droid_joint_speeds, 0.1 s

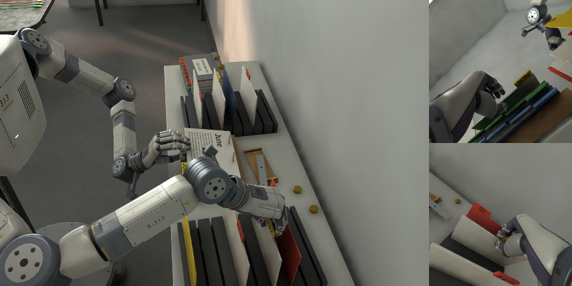R joints 75 38 -64 75 57 -58 23, 745 -226 148, 17 3 -99, 96 22 17, 0, tips 15 40 124, 20 53 125, 5 53 125, -13 53 122, -28 55 110. L joints 39 28 -89 101 -89 -87 95, 537 59 97, 99 11 2, 0 18 -98, 16, tips 15 -31 124, 21 -62 125, 4 -61 125, -12 -60 122, -28 -61 109. Torso joints 571. Base. Camera 644 -739 818, -2 76 -65, 100 3 0

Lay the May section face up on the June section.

[0.11, 0.00, 0.04, 0.02, 0.05, -0.13, -0.02, 1.00, 0.000, 0.000, 0.000, 0.000, 0.000, 0.000, 0.000, 0.000, 0.000, 0.000, 0.000, 0.000, 0.000, 0.000, 0.000, -0.22, 0.02, -0.09, 0.31, -0.23, -0.15, -0.28, 0.83, 0.000, 0.000, 0.000, 0.000, 0.000, 0.000, 0.000, 0.000, 0.000, 0.000, 0.000, 0.000, 0.000, 0.000, 0.000, 0.000, 0.000, 0.000, 0.00]
